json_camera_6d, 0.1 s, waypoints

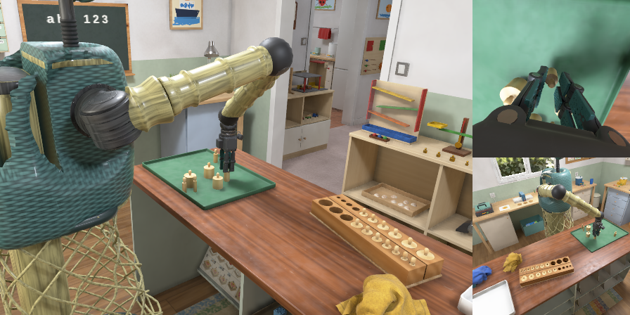R -41 40 1717, -4 94 35, 42 33 -84, 24. Base. Camera 727, 3 -93 -36
{"arm": {"position": [-0.041, 0.040, 1.717], "rotation": [0.905, -0.116, 0.410, 0.424, 0.334, -0.842], "gripper": 0.024}, "base": [0.000, 0.000, 0.000]}

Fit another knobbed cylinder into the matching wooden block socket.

{"arm": {"position": [-0.041, 0.040, 1.718], "rotation": [0.903, -0.121, 0.413, 0.428, 0.335, -0.839], "gripper": 0.024}, "base": [0.000, 0.000, -0.001]}
